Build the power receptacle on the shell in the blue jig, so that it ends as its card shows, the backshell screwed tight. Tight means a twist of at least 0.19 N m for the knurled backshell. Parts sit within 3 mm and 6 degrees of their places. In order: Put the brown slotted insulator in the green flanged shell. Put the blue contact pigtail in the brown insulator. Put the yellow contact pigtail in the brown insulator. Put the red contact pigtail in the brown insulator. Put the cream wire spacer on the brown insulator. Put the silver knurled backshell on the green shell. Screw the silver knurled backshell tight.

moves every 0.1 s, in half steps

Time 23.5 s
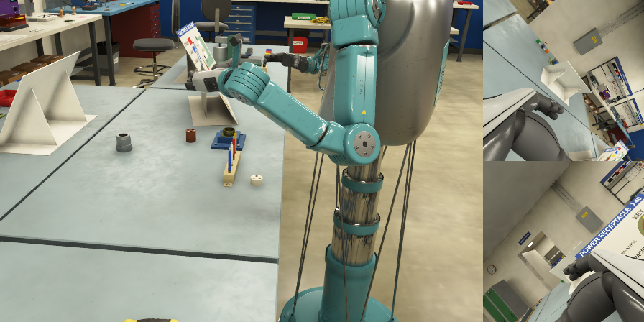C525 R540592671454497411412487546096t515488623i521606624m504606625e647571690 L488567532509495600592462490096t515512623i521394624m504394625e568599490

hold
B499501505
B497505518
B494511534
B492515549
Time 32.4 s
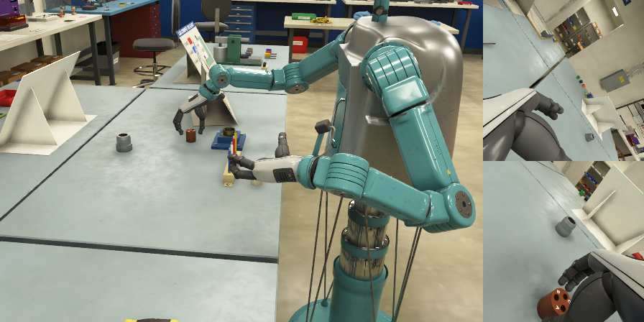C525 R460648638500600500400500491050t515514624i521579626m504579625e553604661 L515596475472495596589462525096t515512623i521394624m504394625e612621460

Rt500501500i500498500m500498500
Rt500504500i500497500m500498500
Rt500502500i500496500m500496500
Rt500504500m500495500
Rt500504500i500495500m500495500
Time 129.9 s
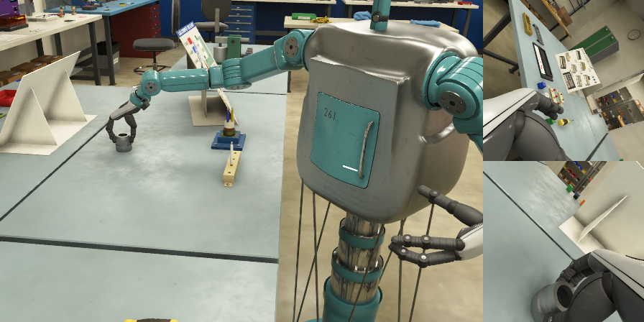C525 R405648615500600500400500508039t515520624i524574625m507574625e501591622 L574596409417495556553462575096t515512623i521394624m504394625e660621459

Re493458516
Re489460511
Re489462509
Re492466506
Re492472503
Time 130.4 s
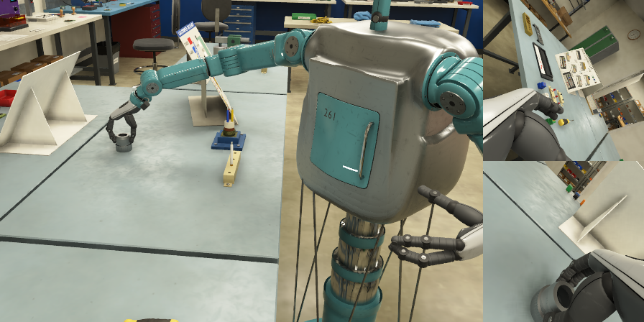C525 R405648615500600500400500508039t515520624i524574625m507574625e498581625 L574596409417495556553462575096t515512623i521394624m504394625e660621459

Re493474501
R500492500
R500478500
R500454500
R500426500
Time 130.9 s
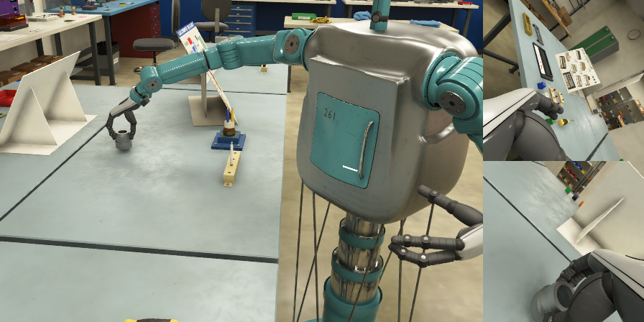C525 R405644615500600500400500508039t515520624i524574625m507574625e498574626 L574596409417495556553462576096t515512623i521394624m504394625e660621459

R500404500
R500392500
R513392501499492499500
R528400506499480499500e528406520
R544422510500470500500e537406520
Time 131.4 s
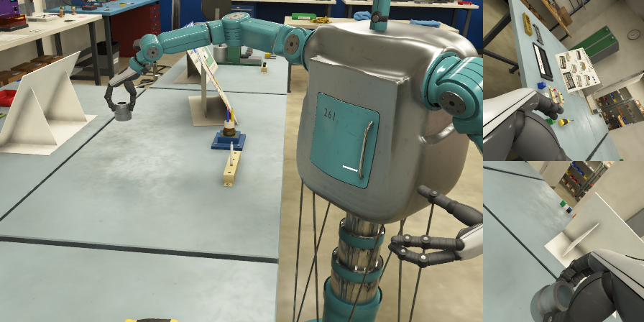C525 R408618616500600500400500502039t515520624i524574625m507574625e501555631 L574596409417495556553462575096t515512623i521394624m504394625e660621459

R552448512500464500500e541426518
R554470514500462500500e543446517
R554486514499462499500
R554492514499462499500
R555498512499462499500
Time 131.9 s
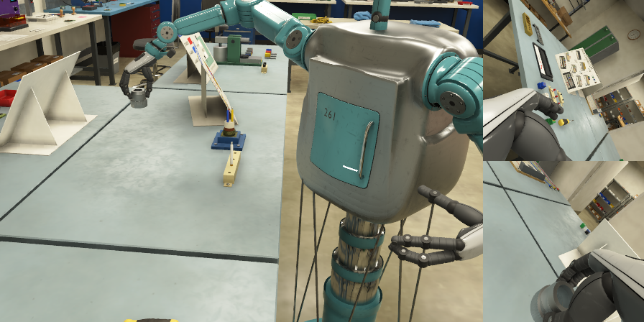C525 R421610619500600500405500469039t515520624i524574625m507574625e512542635 L574596409417495556553462576096t515512623i521394624m504394625e660621459

R555500512500462500500
R555502512501462499500
R554500514501462499500
R552500512499462499500
R554500511499462499500
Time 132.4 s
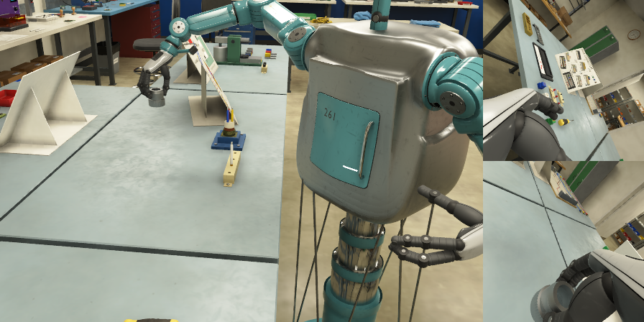C525 R436610623500600500421500439039t515520624i524574625m507574625e522544640 L574596409417495556553462575096t515512623i521394624m504394625e660621459

R555500512500462500500
R555500512500462500500
R555500512500462500500
R554500514501462499500
R552500512500462497500
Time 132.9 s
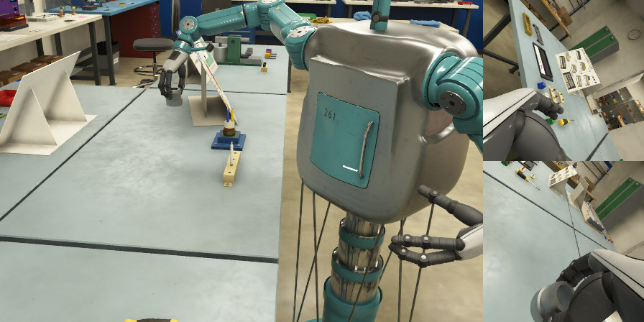C525 R450610626499600500446500416039t515520624i524574625m507574625e529546643 L574596409417495556553462576096t515512623i521394624m504394625e660621459

R552500512500462497500
R555500512500462500500
R555500512500462500500
R554500511500462497500
R552500512500462497500
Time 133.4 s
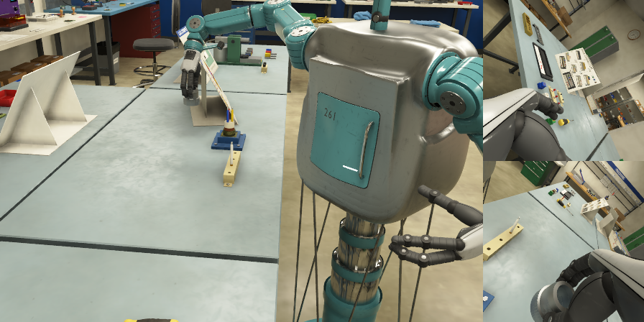C525 R464610629500600500478500403039t515520624i524574625m507574625e534547644 L575596409417495556553462576096t515512623i521394624m504394625e660621459

R552500512500464500500e513492501
R555498512500464500500
R555498512501462499500
R554500511501462499500e511490500
R552500512499462499500e513488499
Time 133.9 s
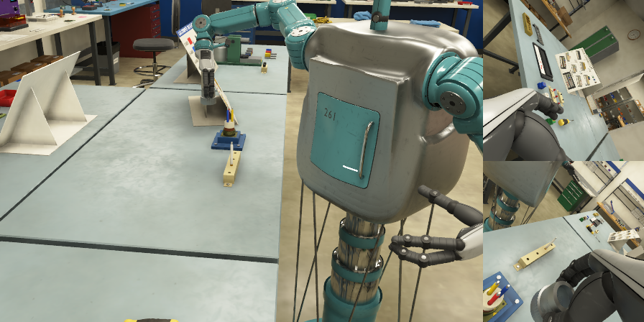C525 R478610633499600500512500401039t515520624i524574625m507574625e538545645 L574596409417495556553462576096t515512623i521394624m504394625e660621459

R555500512499462499500
R555500512501462499500
R551500511501466499500
R545500511500468500500
R535506507500474500500
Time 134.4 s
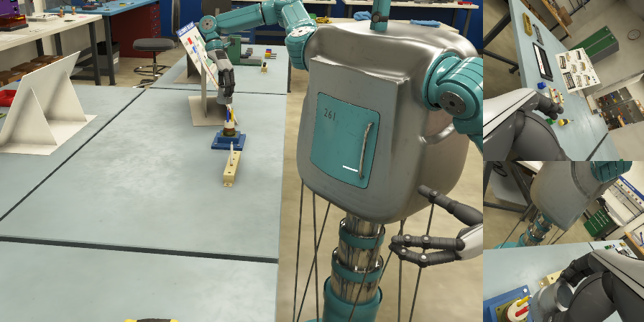C525 R492610636500600500543500410039t515520624i524574625m507574625e543543645 L574596409417495556553462576096t515512623i521394624m504394625e660621459

R523514506500484500500
R511514503
R503508500500498497500
hold
hold
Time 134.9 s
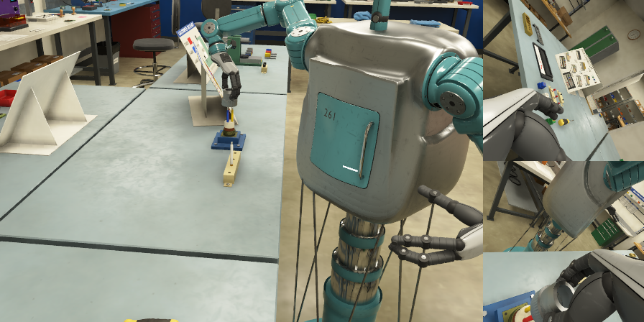C525 R495612637501600500550500413039t515520624i524574625m507574625e544543645 L574596409417495556553462576096t515512623i521394624m504394625e660621459

hold
R501508501
R501518504
R500532503
R499540501
